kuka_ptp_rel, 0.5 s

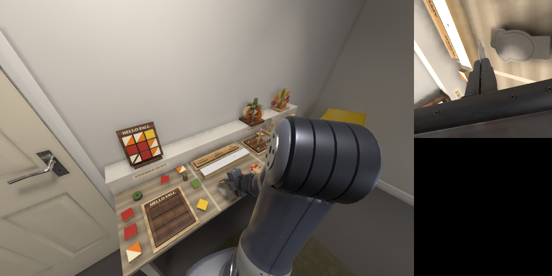R joints 32 15 130 87 33 -37, 408 -77 88, 68 21 -70, -67 -22 -71, 0. Torso joints 419. Base. Camera 24 131 664, 78 -21 -59, -26 -96 0

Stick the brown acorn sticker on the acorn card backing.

PTP_REL {A1 -8.84, A2 0.32, A3 -6.78, A4 -45.43, A5 -6.72, A6 50.27}
GRIP(0.0)
